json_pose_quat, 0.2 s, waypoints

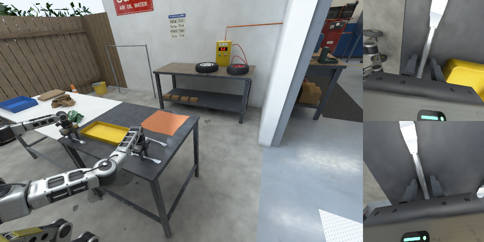R 569 -347 12, 0 0 -100, 100 -6 0, 34. L 578 277 12, 0 0 -100, 100 -9 0, 34. Base. Camera 24 -849 701, 78 32 -54, 34 -94 -7
{"right": {"position": [0.569, -0.347, 0.012], "rotation": [0.000, 0.727, 0.687, -0.001], "gripper": 0.034}, "left": {"position": [0.578, 0.277, 0.012], "rotation": [0.001, -0.738, -0.675, -0.001], "gripper": 0.034}, "base": [0.000, 0.000, 0.000]}

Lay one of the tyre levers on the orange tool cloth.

{"right": {"position": [0.568, -0.347, 0.003], "rotation": [-0.001, 0.726, 0.687, -0.001]}, "left": {"position": [0.578, 0.277, 0.003], "rotation": [0.002, -0.738, -0.675, 0.000]}}
